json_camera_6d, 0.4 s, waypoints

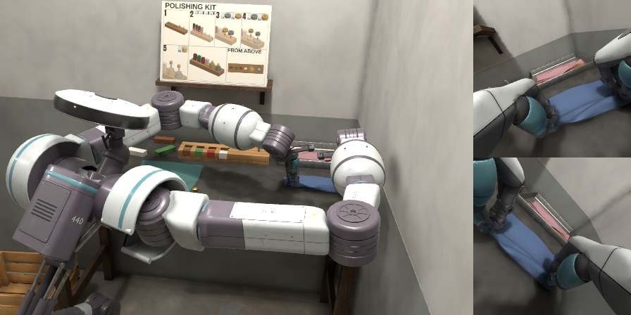R 387 98 1570, 18 89 43, 11 -45 89, 0, tips 22 55 154, 31 71 156, 6 59 154. L 206 81 1597, 18 87 47, -10 49 -87, 0, tips 20 -48 154, 30 -64 155, 6 -72 153. Base. Camera 1582, 3 -90 -43
{"right": {"position": [0.387, 0.098, 1.570], "rotation": [-0.977, 0.114, 0.182, 0.113, -0.451, 0.885], "gripper": 0.000, "thumb": [0.022, 0.055, 0.154], "index": [0.031, 0.071, 0.156], "middle": [0.006, 0.059, 0.154]}, "left": {"position": [0.206, 0.081, 1.597], "rotation": [0.977, -0.112, -0.179, -0.102, 0.488, -0.867], "gripper": 0.000, "thumb": [0.020, -0.048, 0.154], "index": [0.030, -0.064, 0.155], "middle": [0.006, -0.072, 0.153]}, "base": [0.000, 0.000, 0.000]}

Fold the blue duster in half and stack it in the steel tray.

{"right": {"position": [0.387, 0.072, 1.564], "rotation": [-0.977, 0.110, 0.184, 0.114, -0.461, 0.880], "gripper": 0.001, "thumb": [0.022, 0.066, 0.150], "index": [0.030, 0.059, 0.152], "middle": [0.006, 0.056, 0.153]}, "left": {"position": [0.206, 0.057, 1.588], "rotation": [0.977, -0.113, -0.182, -0.103, 0.499, -0.861], "gripper": 0.000, "thumb": [0.022, -0.060, 0.150], "index": [0.029, -0.052, 0.151], "middle": [0.006, -0.073, 0.153]}, "base": [0.000, 0.000, 0.000]}
